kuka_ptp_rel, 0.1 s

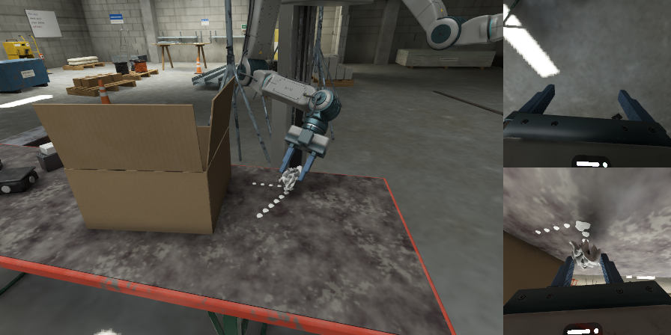R joints -15 7 100 -35 -78 68, 376 -415 63, 16 -64 -75, 89 43 -18, 45. L joints 44 0 62 0 -106 0, 724 240 259, 0 0 -100, 0 100 0, 110. Torso joints 939. Camera 841 -840 406, -75 47 -46, 54 84 -1

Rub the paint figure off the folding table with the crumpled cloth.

R: PTP_REL {A1 -0.18, A2 -0.44, A3 -1.04, A4 -0.65, A5 1.11, A6 0.32}
R: GRIP(40.9)
L: PTP_REL {A1 0.03, A2 -0.01, A3 -0.07, A4 -0.01, A5 0.03, A6 0.00}
